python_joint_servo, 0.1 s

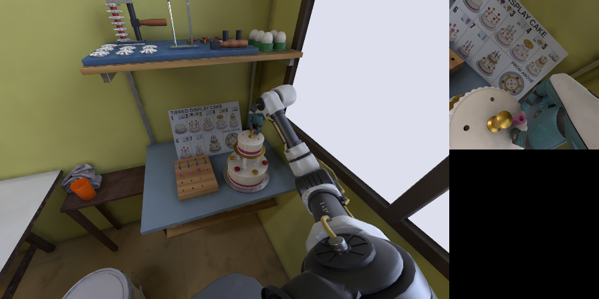R joints 36 46 89 43 -87 3, 536 -505 274, 2 0 -100, 100 -8 2, 18, tips 15 24 124, 15 70 126, 7 44 68, -10 41 60, -22 40 54. Torso joints 436. Base. Head -32 40. Camera 65 -51 699, 65 -40 -65, -53 -85 0
arm.servo_j([0.623, 0.807, 1.560, 0.752, -1.519, 0.057])
arm.gripper.move(0.018)
arm.move_thumb(0.015, 0.024, 0.124)
arm.move_index(0.015, 0.070, 0.126)
arm.move_middle(0.007, 0.044, 0.068)
arm.move_ring(-0.010, 0.041, 0.060)
arm.move_little(-0.022, 0.040, 0.054)
torso.move(0.436)
base.move(0.000, 0.000, 0.000)
head.move(-0.558, 0.700)

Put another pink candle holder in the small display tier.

arm.servo_j([0.634, 0.810, 1.563, 0.755, -1.532, 0.058])
arm.gripper.move(0.017)
arm.move_thumb(0.015, 0.024, 0.125)
arm.move_index(0.015, 0.069, 0.125)
arm.move_middle(0.007, 0.044, 0.072)
arm.move_ring(-0.010, 0.039, 0.064)
arm.move_little(-0.022, 0.040, 0.057)
